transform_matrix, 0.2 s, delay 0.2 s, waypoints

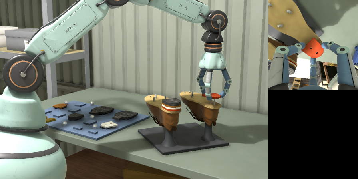R 449 -393 964, 0 -1 -100, -30 -95 1, 52, tips 0 -34 146, 30 18 146, -29 17 146. Base. Camera -780 -982 1295, 78 59 -23, 60 -80 -1
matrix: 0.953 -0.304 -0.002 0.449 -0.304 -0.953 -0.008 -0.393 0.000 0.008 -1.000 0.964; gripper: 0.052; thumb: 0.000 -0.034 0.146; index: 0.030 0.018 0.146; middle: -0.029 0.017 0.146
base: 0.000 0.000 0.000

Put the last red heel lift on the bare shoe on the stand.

matrix: 0.952 -0.305 -0.001 0.449 -0.305 -0.952 -0.011 -0.393 0.002 0.011 -1.000 0.957; gripper: 0.038; thumb: 0.000 -0.025 0.143; index: 0.018 0.011 0.142; middle: -0.018 0.010 0.142
